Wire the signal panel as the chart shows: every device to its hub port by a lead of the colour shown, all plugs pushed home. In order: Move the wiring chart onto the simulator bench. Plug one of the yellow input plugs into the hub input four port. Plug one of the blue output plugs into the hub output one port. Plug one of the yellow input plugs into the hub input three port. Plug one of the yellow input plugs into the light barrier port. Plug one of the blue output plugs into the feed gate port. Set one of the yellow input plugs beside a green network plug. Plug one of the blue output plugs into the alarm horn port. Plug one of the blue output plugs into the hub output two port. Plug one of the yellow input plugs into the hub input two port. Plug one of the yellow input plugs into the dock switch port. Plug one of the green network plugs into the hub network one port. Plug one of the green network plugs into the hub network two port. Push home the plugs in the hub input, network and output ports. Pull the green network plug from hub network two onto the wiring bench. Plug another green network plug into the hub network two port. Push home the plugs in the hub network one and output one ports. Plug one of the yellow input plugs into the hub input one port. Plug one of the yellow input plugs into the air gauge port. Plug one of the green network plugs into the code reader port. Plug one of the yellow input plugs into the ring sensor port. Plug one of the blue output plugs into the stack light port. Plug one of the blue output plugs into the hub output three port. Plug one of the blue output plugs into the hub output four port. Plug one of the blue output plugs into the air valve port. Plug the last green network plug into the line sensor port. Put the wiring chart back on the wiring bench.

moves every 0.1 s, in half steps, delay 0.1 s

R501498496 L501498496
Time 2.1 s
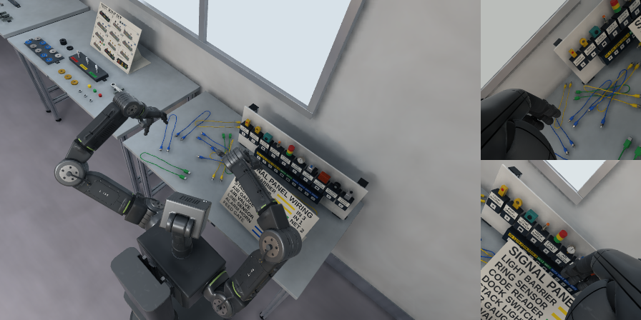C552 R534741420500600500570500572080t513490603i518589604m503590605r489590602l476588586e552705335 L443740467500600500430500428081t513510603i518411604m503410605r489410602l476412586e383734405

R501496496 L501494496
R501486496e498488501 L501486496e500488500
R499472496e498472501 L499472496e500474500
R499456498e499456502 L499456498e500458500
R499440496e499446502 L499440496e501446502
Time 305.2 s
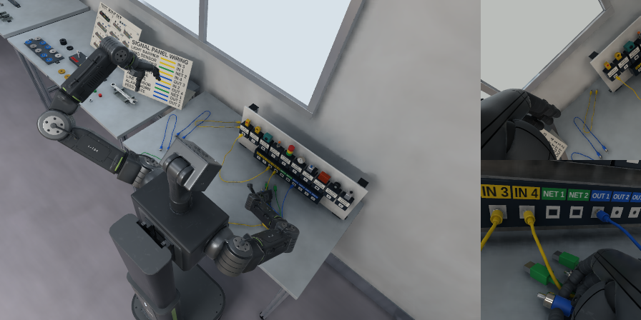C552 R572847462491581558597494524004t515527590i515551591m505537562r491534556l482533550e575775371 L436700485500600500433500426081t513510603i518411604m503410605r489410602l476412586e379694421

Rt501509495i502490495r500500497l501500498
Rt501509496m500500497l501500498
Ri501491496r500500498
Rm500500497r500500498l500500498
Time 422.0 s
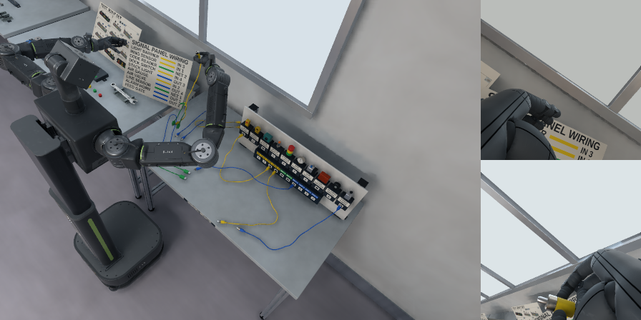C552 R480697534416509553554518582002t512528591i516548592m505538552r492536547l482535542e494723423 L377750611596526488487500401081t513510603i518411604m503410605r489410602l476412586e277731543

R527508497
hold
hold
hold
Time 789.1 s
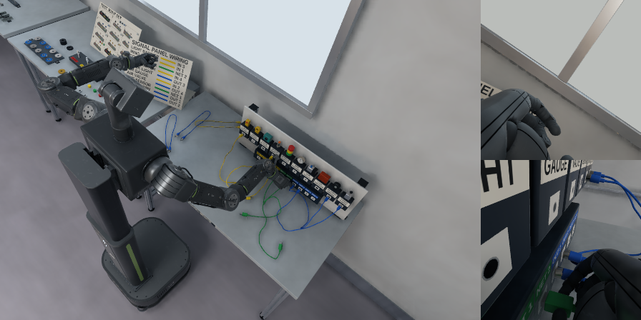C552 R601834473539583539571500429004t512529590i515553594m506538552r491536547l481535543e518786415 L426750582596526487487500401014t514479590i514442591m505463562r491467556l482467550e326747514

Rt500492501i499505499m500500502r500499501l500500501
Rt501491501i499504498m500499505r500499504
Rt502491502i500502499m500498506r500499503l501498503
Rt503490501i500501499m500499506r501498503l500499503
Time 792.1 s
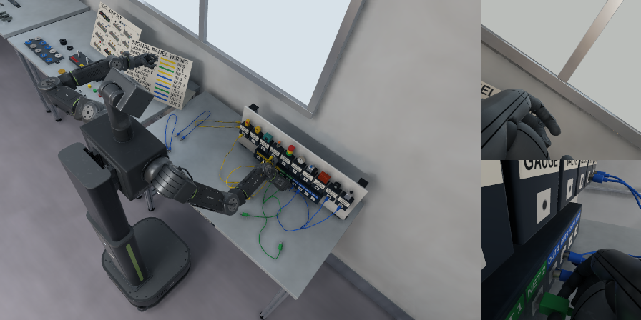C552 R601834471539581544575500434007t515522589i515548592m506537562r492534555l482533550e518787411 L426750582596526487487500401014t514479590i514442591m505463562r491467556l482467550e326747514

Rt500506498i502493495m499500497r500500497l501500498
Rt500507498i502490495
Rt500508498i501489495m500500497l501500498
Rt500508497i501488494m500500497r500500498l501500498
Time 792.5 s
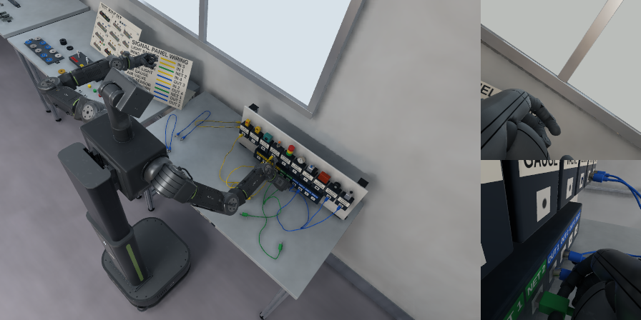C552 R601835471539581544575500434005t515524590i517548591m505537559r492534553l482533548e517787411 L426750582596526487487500401014t514479590i514442591m505463562r491467556l482467550e326747514

Rt500508497i499487493r500500498
Rt500508496i497486492m500500498r500500498l500500498
Rt501508496m500500498r500500498l500500498
hold
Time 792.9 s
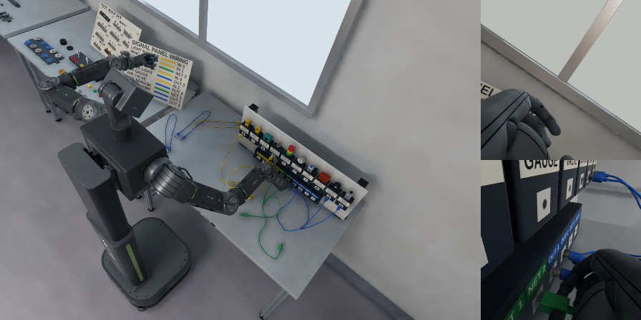C552 R601834471539581544575500434004t514526590i516548593m505537556r492533551l483533546e517787411 L426750582596526487487500401014t514479590i514442591m505463562r491467556l482467550e326747514

Rm500500498r500500498l500500498
hold
Rm500500498r500501498l500501499
Rt501510495i502484490
R499502501496504504500t502516491i503479485
R497500503493510507500t502518490i504477483r500501500l500501499
R497500506491510508500t503519489
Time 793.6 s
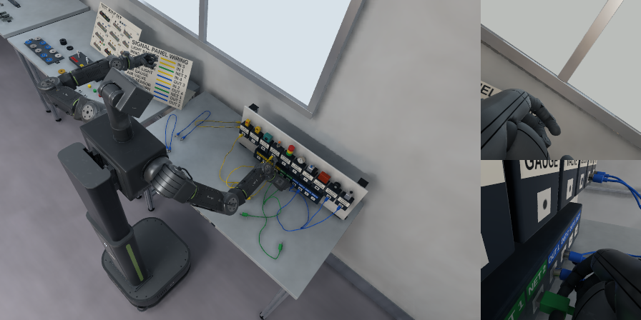C552 R601834472539581543575499434004t514526590i516548593m505537553r492534548l482534544e517787411 L426750582596526487487500401014t514479590i514442591m505463562r491467556l482467550e326747514

R498502507i505477482r500501499
R500502508
R501502510
R502504511
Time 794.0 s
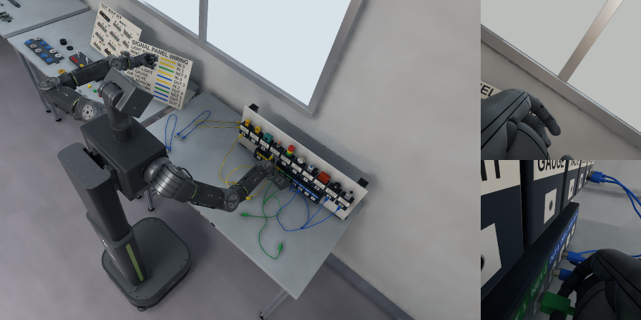C552 R601834472538584539572499430004t513526590i515549594m505537553r492535547l482535543e518786414 L426749582596526487487500401014t514479590i514442591m505463562r491467556l482467550e327747514

R504504513
R505504514
R506504516
R506504516
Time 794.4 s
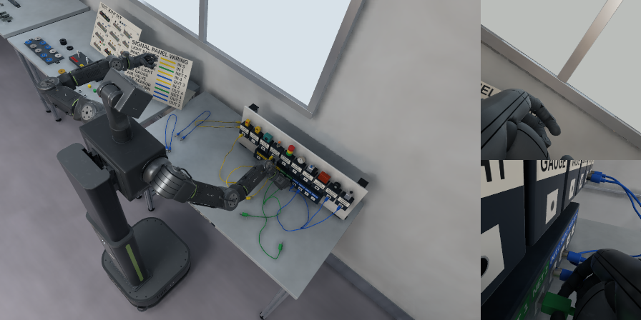C552 R601834472538584539572499430004t512526590i515549594m505537553r492535547l482535543e518785416 L426749581596526487487500401014t514479590i514442591m505463562r491467556l482467550e327747514

hold
hold
hold
R502502511t504515493i504480486r499501500
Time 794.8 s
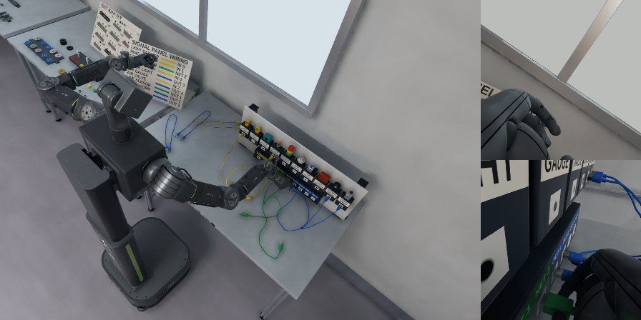C552 R601834472538584539572500430004t511527590i515549594m505537553r492535547l482535543e518785417 L426749581596526487487500401014t514479590i514442591m505463562r491467556l482467550e327747514

R502502509t502506498i502491496r500501500
R500500506t500499500i499500500r500499500
R499500501t501498500i500501500r500499500
R496500498t501497500i499502499
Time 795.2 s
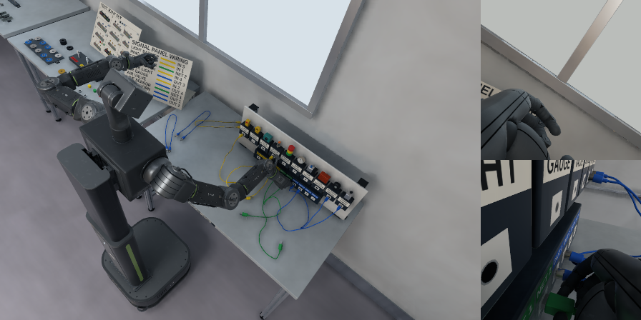C552 R601834473538584539572500430004t510527590i515550594m505537553r492536547l482535543e518785416 L426749581596526487487500401014t514479590i514442591m505463562r491467556l482467550e327747514

R496500496t502496501i500502499
R494498497t501492501i499505499m500500501r500500501l500500501
R494498497t503491502i500506499m500499505r500500503l500500502
Rt504491501i500506498m500500505r500499503l500499502
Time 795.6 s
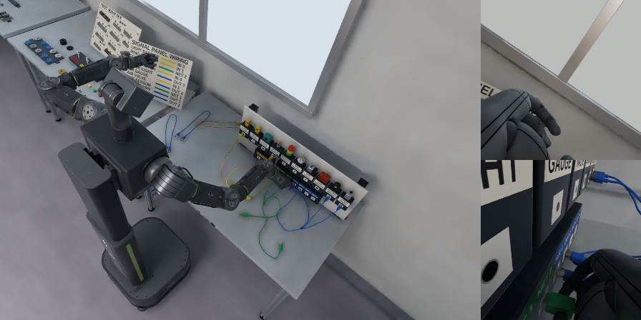C552 R601834472538584539572500431006t511526589i515552593m505537553r492535547l482535543e518786415 L426750582596526487487500401014t514479590i514442591m505463562r491467556l482467550e326747514

R494496497t504491502m500500505r500499505l501498505
R489480494t504490502i499504499m500500505l500499503
R482462486t503487502i498507500r500500503l500500502
R465452467t503486501r500500502l500500501
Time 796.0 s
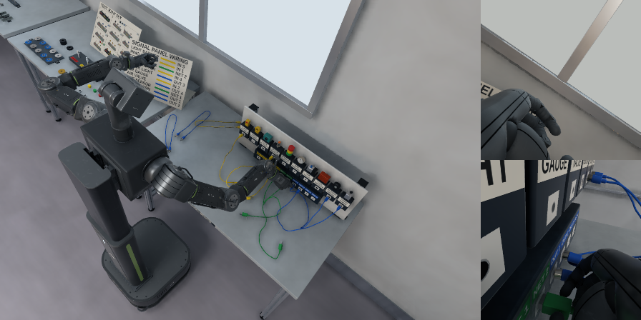C552 R601834472538584538572499431010t514524590i515556591m505537560r492534552l482533547e518786414 L427750582596526487487500401014t514479590i514442591m505463562r491467556l482467550e326747514

R447450448t501486501m500500501r500500502l500500501
R442460436t499500500i500498501l500500501e489522407
R448470439t498508500r500500501l500500501
R467482457t499510499l501500501
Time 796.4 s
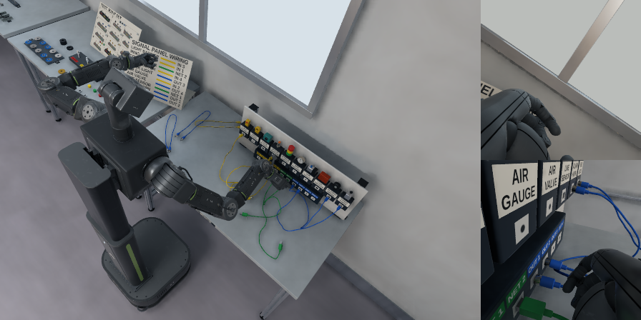C552 R595827466538584539572499430025t516511591i514561591m505537562r492534555l482533548e516789404 L426750582596526487487500401014t514479590i514442591m505463562r491467556l482467550e326747514

R481490476t499506499i500498500
Rl501500501
Rl500500501
hold
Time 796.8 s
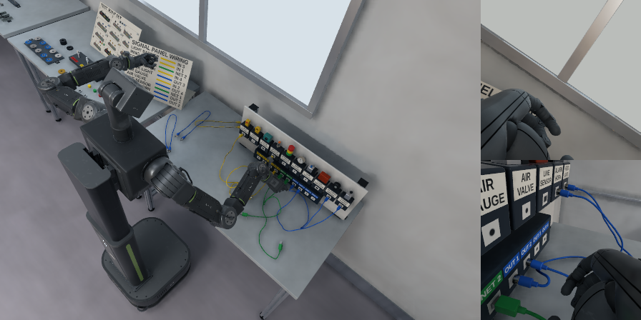C552 R591825461538584539572499430014t514520590i514558592m505537562r492534555l482533549e516790397 L426750582596526487487500401014t514479590i514442591m505463562r491467556l482467550e326747514

hold
hold
hold
R518512516503496497500
R534522534506494495500t500506499i501494498m500500499r500500499l500500499
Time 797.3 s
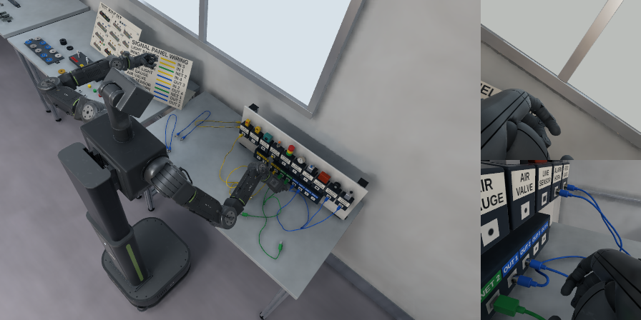C552 R590824461538584539572499430014t514520590i514558592m505537562r492534555l482533550e516790396 L426750582596526487487500401014t514479590i514442591m505463562r491467556l482467550e326747514

R544532546507492493500t500502501i500498500m500500501r500500501l501500500
R546536548509492495500t501505499i501495498m501500500r500500499
R538538539t501511496i502489495m500500498r500500498l500500498
R528536528t500499500i500499500m500500501r499500500l499500500
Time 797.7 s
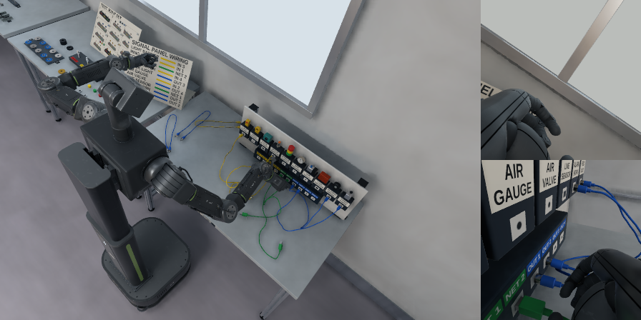C552 R597829468539582543574500433007t514525590i515553590m505536562r492534555l483533550e516789403 L426750582596526487487500401014t514479590i514442591m505463562r491467556l482467550e326747514

R519530518i499505502m500500501r500500501l500500501
R512524513
hold
R507518507t501494504
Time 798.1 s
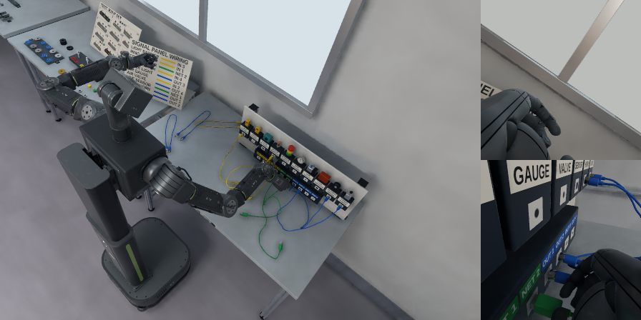C552 R599833470539581544575500434005t514527586i515555591m505536562r492534555l482533550e517788409 L426749581596526487487500401014t514479590i514442591m505463562r491467556l482467550e326747514

hold
Rt501492507
Rt502491508
Rt502490508
Rt502489509
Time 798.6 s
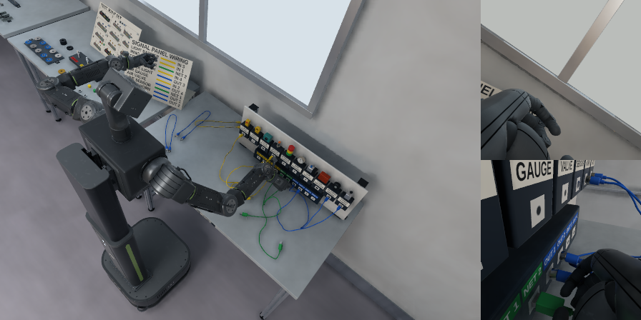C552 R600833471539581545575500434006t514527585i514556591m506536562r492534555l482533550e517788410 L426749581596526487487500401014t514479590i514442591m505463562r491467556l482467550e327747514

Rt502488509
Rt501492507i500498500
R505518509t501497505i500496500
Rt501498504i501496500
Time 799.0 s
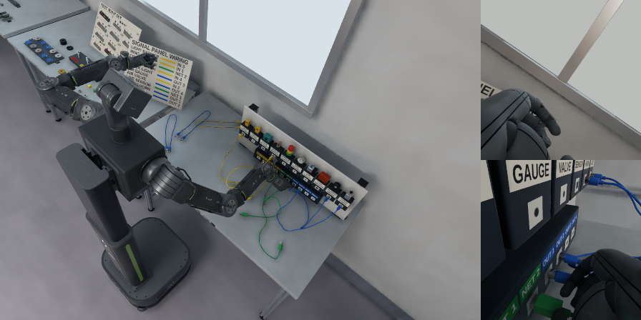C552 R599833470539581545575500434006t514527586i515555591m506536562r492534555l482533550e517788410 L425749581596526487487500401014t514479590i514442591m505463562r491467556l482467550e327747514

Rt501498505i501496501
Rt501498506i500501500
Rt501499507
Rt501499506i500500499
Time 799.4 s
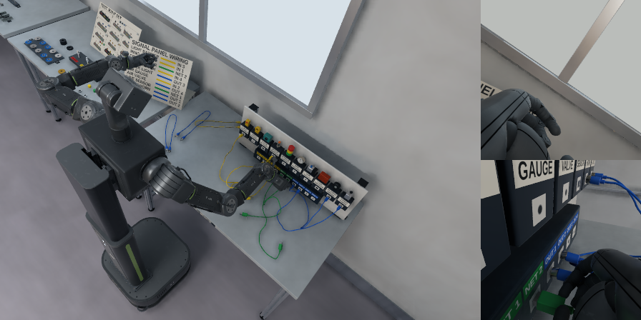C552 R599833471539581545575500434003t513530584i515554592m506536562r492534555l482533550e517788410 L425749582596526487487500401014t514479590i514442591m505463562r491467556l482467550e327747514

R508514503
Rt501498506i500499500
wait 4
Rt502497505i501496498l500500499
Rt502500504i501492496m500500498r500500498l500500498
Rt502504503i502489495m500500497
Rt502504503r500500497l501500498
Rm500500497l501500498
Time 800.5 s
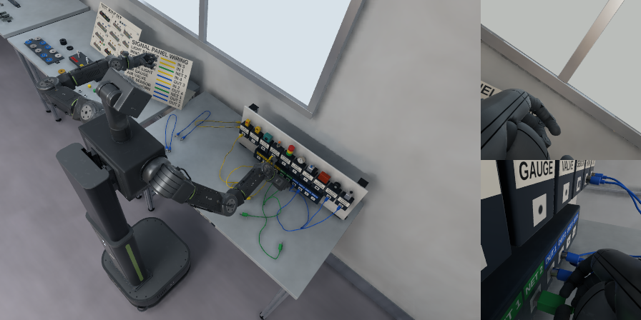C552 R599833471539581544575500434002t513530584i515553591m506536560r492534554l482533548e517788410 L426749581596526487487500401014t514479590i514442591m505463562r491467556l482467550e327747514

Rt502504503m500500497r500500498
Rr500500498l500500498
Rm500500497r500500498l500500498
hold
Rm500500498r500500498l500500498
Rm500500498r500500498
hold
R507514505499502501500t502506502i502489494m500501499r499501499l500501499
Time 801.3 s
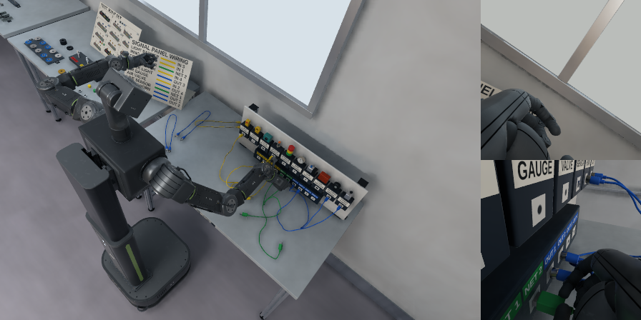C552 R599833471539581544575500434001t514531584i515553591m506537554r492533549l482533544e517788410 L426749581596526487487500401014t514479590i514442591m505463562r491467556l482467550e327747514

R505512506496508504500t503511499i503483490
R504510510493512507500t503513498i503482488
R504510513493512507500i503482488r500501499l500501499
R501508516t501507501i503484490m500500499
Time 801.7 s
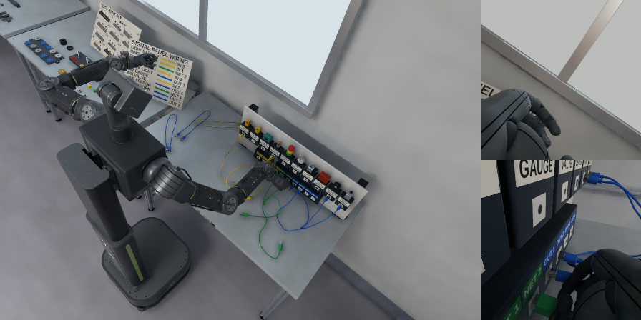C552 R600833471539582541572500431000t517540581i516548590m506537553r491534548l482534543e517787412 L426749581596526487487500401014t514479590i514442591m505463562r491467556l482467550e327747514

R501508516i503483490r500501499
R502510517t501505501r500501499
R502510517t501506500i504482488
R502510517i504481487r500501500
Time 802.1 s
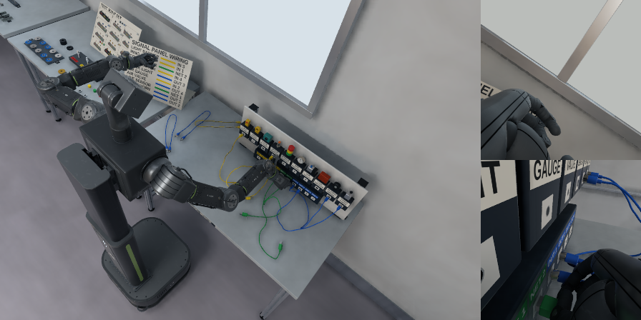C552 R601833472539583539571500429000t517544582i516548591m506537553r492535547l482535543e518786415 L426749581596526487487500401014t514479590i514442591m505463562r491467556l482467550e327747514

R502510517
R503510519
Rt500504500i505480486
hold
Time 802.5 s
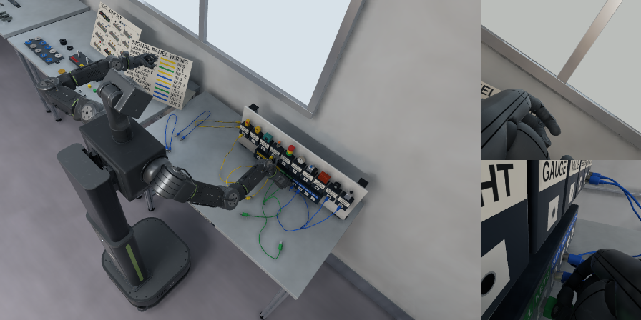C552 R601833472539583539570500429000t517546581i515548592m506537552r492536547l482535543e518785417 L426749581596526487487500401014t514479590i514442591m505463562r491467556l482467550e327747514

hold
Rt500504500i505479485
hold
R498512513
Rt500503499
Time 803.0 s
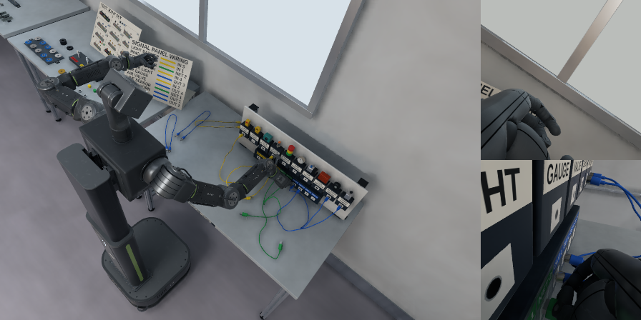C552 R602833473539583539570500429000t518548581i515548592m506537552r492536547l482535543e518785417 L426749581596526487487500401014t514479590i514442591m505463562r491467556l482467550e327747514

R497510511t498496504i503485490m500500502r500500501l500500501
R495508510t497484508i501498497m500499506r500499503l500499503
R495506507t496476510i499507499m500498507r500497506l501498506
R494502503t496474511i498509499m500499507r500498507l500499504
R496500496t496475509i498507499
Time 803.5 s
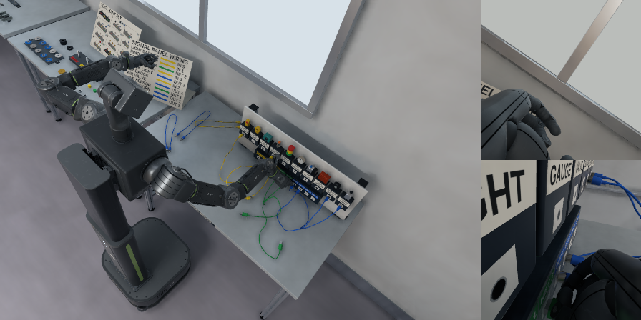C552 R602833473539583539571500429000t517542583i515550592m506536558r492535550l482534546e518785418 L426749581596526487487500401014t514479590i514442591m505463562r491467556l482467550e326747514

R498502491t496477508i499504500m500501503l500500501
R499504490t496481505i500501500l500500501
Rt495484504i500499501l501499502
Ri500498500l500500501
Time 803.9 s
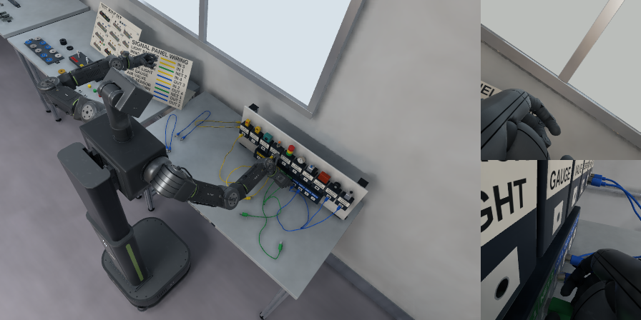C552 R601832473539583539571500429014t516520591i514557591m506536562r492534555l482533548e518785416 L426750582596526487487500401014t514479590i514442591m505463562r491467556l482467550e326747514

R496502498l500500501
R490486492t495498500l500500501
R484468485t496499499i500501500
R466456463t499507497i501495497m500500498r500500499l501500499e498518435
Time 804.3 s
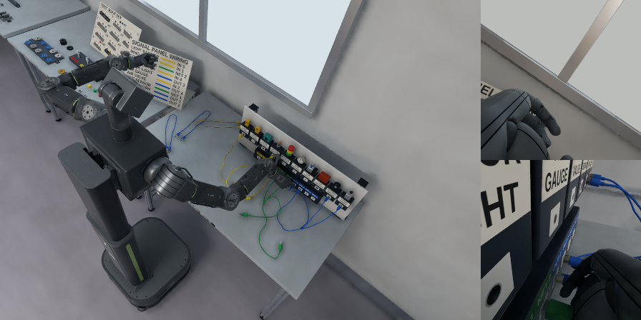C552 R601832473539583539571501429019t515514592i514555591m506537563r492534555l482533550e518786415 L426750582596526487487500401014t514479590i514442591m505463562r491467556l482467550e326747514

R450452442t502517494i502488493m500500497r500500497l501500498e493524412
R442460433t503521492i503484490e490522406
R448470439t501500501i499508503m500500502r500500501l500500501
R465482459
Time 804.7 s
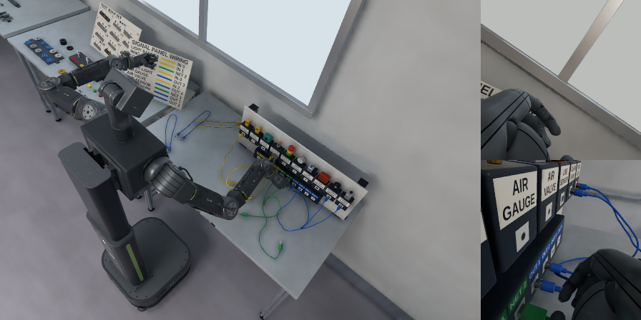C552 R595825466539583539571500429000t514528587i517544585m506537560r492534553l482533548e517789404 L426750582596526487487500401014t514479590i514442591m505463562r491467556l482467550e326747514

R481492476
Rr500500501
hold
hold
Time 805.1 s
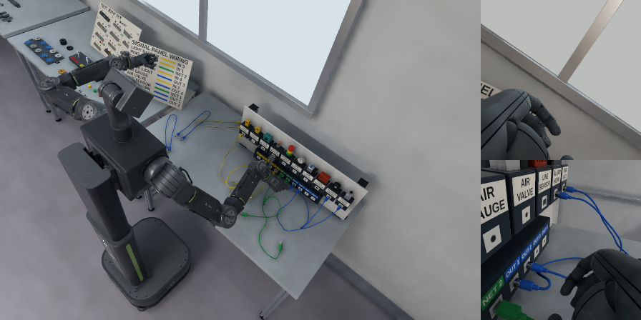C552 R591823462539583539571500429013t514521590i515558591m506537563r492534555l482533550e516790397 L426750582596526487487500401014t514479590i514442591m505463562r491467556l482467550e326747514

hold
hold
R514516512506494500500t500503500i500497500
R527532527511490501500t500502499i500498499
R535542536513488502500t501509497i501492497m500500498r500501498l500500499
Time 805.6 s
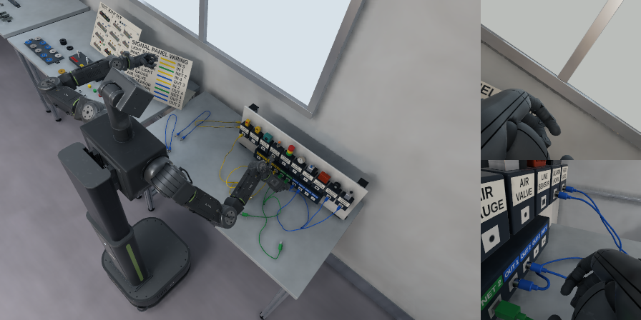C552 R591823462539583539571500430013t514521590i515558591m506537563r492533555l482533550e516790397 L426750582596526487487500401014t514479590i514442591m505463562r491467556l482467550e326747514

R535542536511490501500t500502500i500499500m499500500r500501500l500499500
R524530527t501506498i501494498m500500499r500500499l500500499
Rt500497502i500502502m500500501r500500501l500500501
Rt500501500i500497500m500500499l500501500
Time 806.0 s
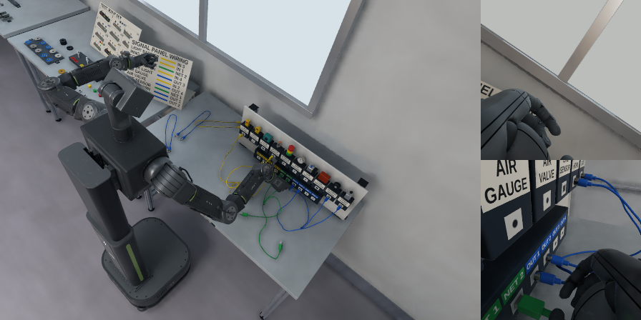C552 R596830467536581546575504434005t515527589i515553590m505536562r492534555l482532550e516790403 L426750582596526487487500401014t514479590i514442591m505463562r491467556l482467550e326747514

Rt499497502i499503502m500500501r500500501l500500501
Rt500498501
hold
R501502499
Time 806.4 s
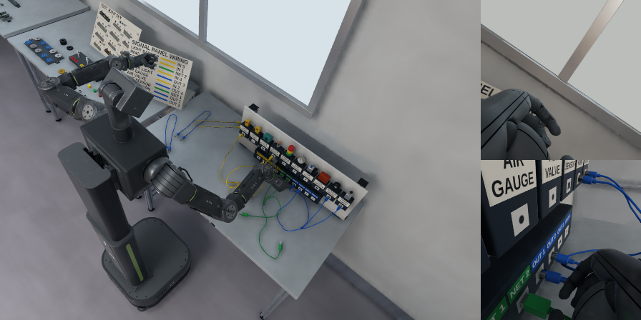C552 R597830468536581547575505434006t514526590i515553591m505536562r492534555l482533550e516789404 L426750582596526487487500401014t514479590i514442591m505463562r491467556l482467550e326747514

R501508499
R501516501
R500524503
R501526504
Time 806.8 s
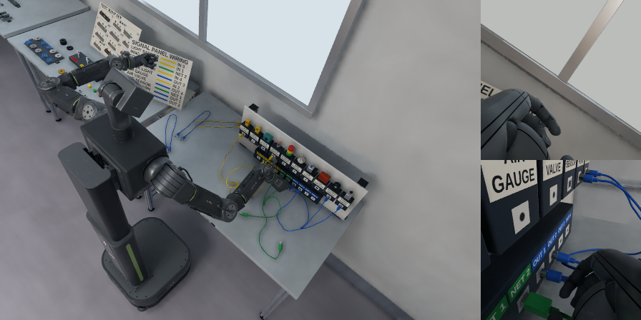C552 R597832468536581547575505434008t515525591i515554592m505536563r492534555l482533550e516790404 L426750582596526487487500401014t514479590i514442591m505463562r491467556l482467550e326747514

R500520503
R500512500
hold
Rt500503500i501497500
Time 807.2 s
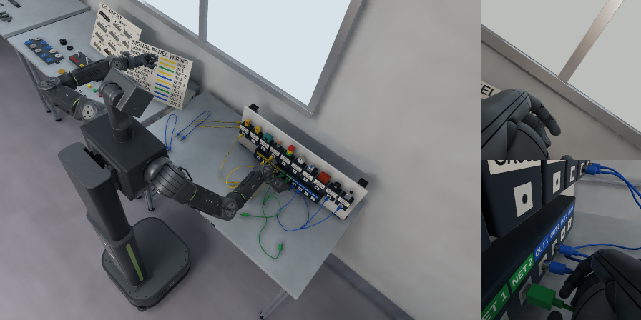C552 R597835469536581547575505434008t515525591i515554592m505536563r492534555l482533550e516790406 L426750582596526487487500401014t514479590i514442591m505463562r491467556l482467550e326747514

Rt500505500i501495500
Ri501495500
Ri500495500
Ri500495500
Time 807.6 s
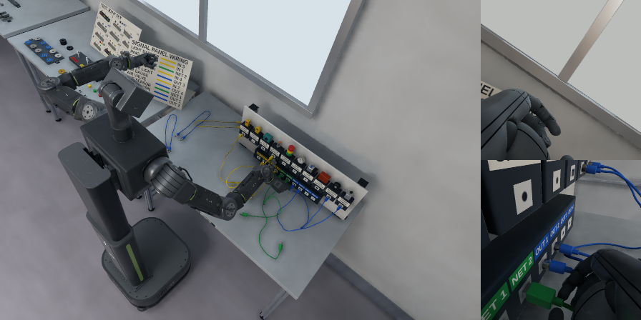C552 R597835469536581547575505434002t515529591i515550592m505536563r492534555l482533550e516790406 L426750582596526487487500401014t514479590i514442591m505463562r491467556l482467550e326747514

Rt500502500i501495500
Rt500503500i500499500
Rt500501499
Rt500503498i500495497m500500499l501500499
Rt501507496i502491495m500500497r500500497l501500498
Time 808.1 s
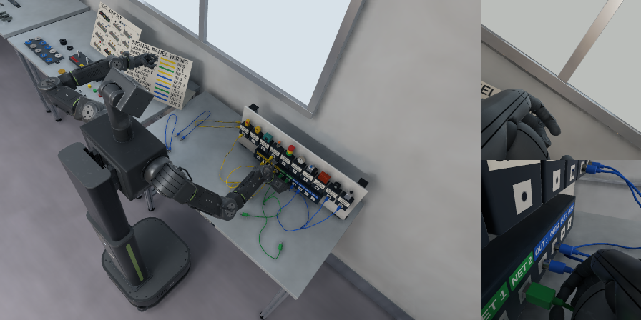C552 R597835469536581547575505434000t515530591i515547592m505536562r492534555l482533550e516790406 L426750582596526487487500401014t514479590i514442591m505463562r491467556l482467550e326747514

Rt501510494i502488493
Rm500500497l501500498
Rt501509495i501490494m500500497r500500498l501500498
Rt501507497i500493496r500500498
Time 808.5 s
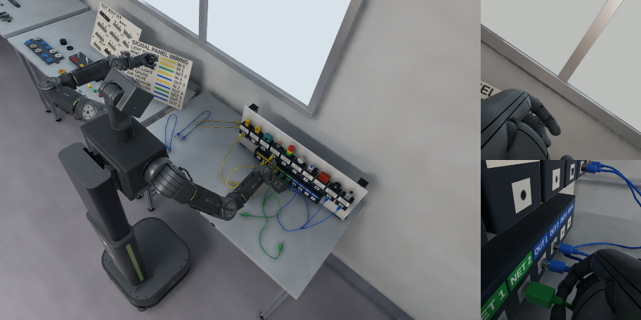C552 R597835469536581547575505434000t515533589i517542590m506537559r492534553l483533548e516790406 L426750582596526487487500401014t514479590i514442591m505463562r491467556l482467550e326747514

Rt501504499i500496499m500500498r500500498l500500498
Rt501503499i500497499m500500498r500500498l500500498
Rt501505498i500496498m500500498r500500498l500500498
Rt501505498m500500498r500500498
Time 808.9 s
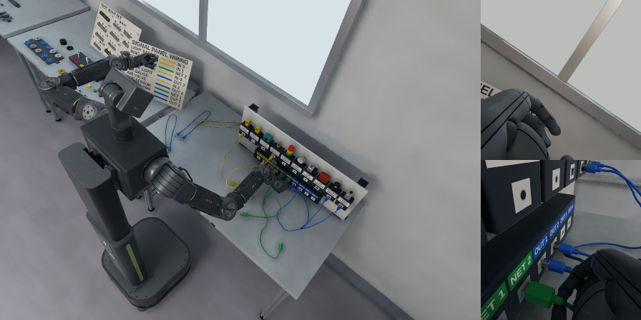C552 R597835469536581547575505434000t514533590i517542591m506537556r492534550l483533545e516790406 L426750582596526487487500401014t514479590i514442591m505463562r491467556l482467550e326747514

Rm500500498l500501499
Rr499501499
Rt502506497i501494497m500501498l500501499
R500496500t502508496i501493496r500501499
R500494500t501507497i501494497r500501499l500501499
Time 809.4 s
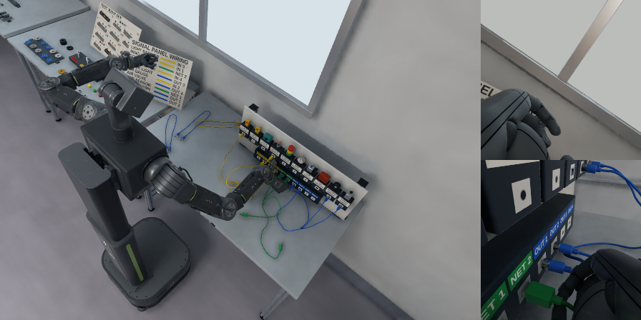C552 R597835469536581547575505434000t514533590i516542591m506537554r492534548l482534544e516790406 L426750582596526487487500401014t514479590i514442591m505463562r491467556l482467550e326747514

R500492500t501506497i501495497
R500492503t502507497i502494496r500501499
R501492504t502508496i501492495
R503494506t503509495i502492494
